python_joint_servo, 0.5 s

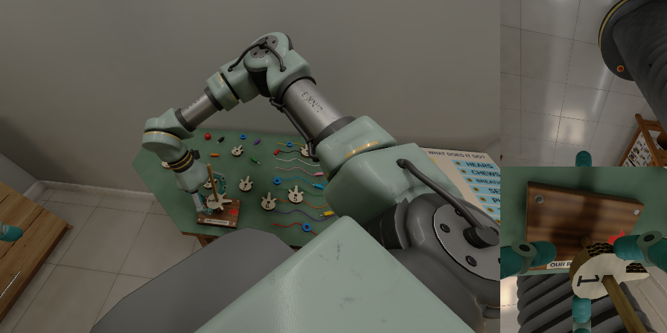R joints 97 18 -120 98 -99 93 11, 406 -120 67, -33 -20 -93, -78 -50 38, 55, tips 0 -34 139, 33 16 140, -33 17 140. L joints 125 54 -94 126 -101 120 -58, 348 241 339, 0 0 -100, 0 -100 0, 142, tips 0 82 147, 71 -41 147, -71 -41 147. Torso joints 328. Base. Head -34 50. Camera 89 -42 598, 52 -36 -77, -56 -83 0
right.servo_j([1.686, 0.322, -2.089, 1.711, -1.730, 1.630, 0.199])
right.gripper.move(0.055)
right.move_thumb(0.000, -0.034, 0.139)
right.move_index(0.033, 0.016, 0.140)
right.move_middle(-0.033, 0.017, 0.140)
left.servo_j([2.176, 0.943, -1.640, 2.196, -1.757, 2.101, -1.012])
left.gripper.move(0.142)
left.move_thumb(0.000, 0.082, 0.147)
left.move_index(0.071, -0.041, 0.147)
left.move_middle(-0.071, -0.041, 0.147)
torso.move(0.328)
base.move(0.000, 0.000, 0.000)
head.move(-0.599, 0.877)

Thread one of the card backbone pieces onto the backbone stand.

right.servo_j([1.646, 0.317, -2.100, 1.694, -1.754, 1.598, 0.214])
right.gripper.move(0.073)
right.move_thumb(0.000, -0.045, 0.146)
right.move_index(0.040, 0.023, 0.147)
right.move_middle(-0.039, 0.023, 0.147)
